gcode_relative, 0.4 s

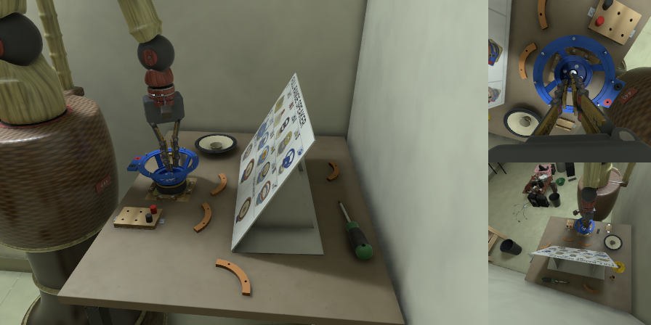R 393 49 76, 2 0 -100, -80 -60 -1, 7. Camera 828 -681 539, -26 83 -49, 95 30 -1

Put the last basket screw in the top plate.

G91 G1 X-0.4 Y-1.3 Z-1.2 A0.0 B0.0 C0.0 S0.0
